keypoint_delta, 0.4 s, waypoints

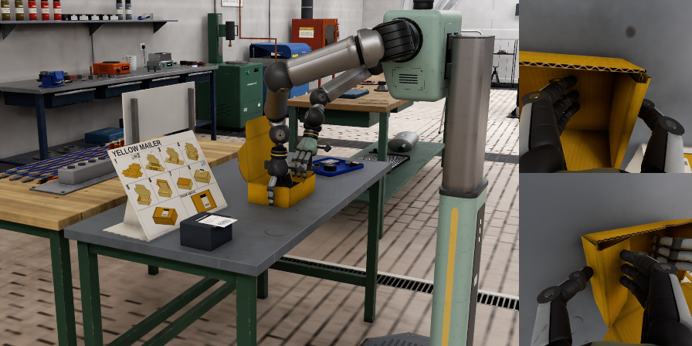R 166 596 2358, -22 90 -38, -41 -43 -81, 41, tips 0 -28 143, 23 29 146, 0 31 147, -23 29 146. L 65 633 2173, -3 100 -1, -45 -2 -89, 79, tips 0 49 145, 23 -50 147, 0 -48 147, -23 -48 147. Base. Camera 661, 0 24 97, 100 0 0

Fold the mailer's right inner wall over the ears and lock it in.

R495505478507504541510528544t500503500i500498500m500497500r500498500 L502429516495501501498498510t500500500i500501500m500500500r500500500 B500500500
